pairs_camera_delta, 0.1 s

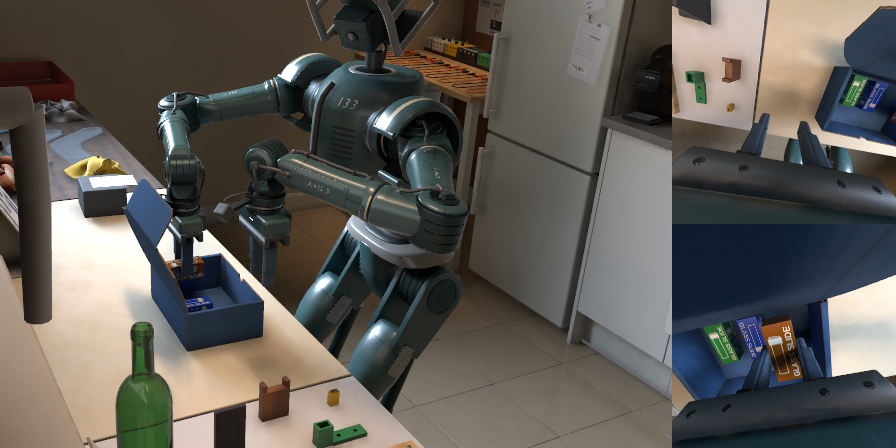R -314 85 1703, -6 92 39, -48 -37 80, 33. L -129 86 1450, -7 92 38, -47 -36 80, 40. Base. Camera 1602, 6 -92 -38

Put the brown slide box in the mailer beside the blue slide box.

R: position x=-3 y=+42 z=+19 rotation rx=-0.3 ry=+0.2 rz=+0.2 grip=-8 | L: position x=+0 y=+0 z=+0 | base forward=+0 left=+0 turn_left=+0.0
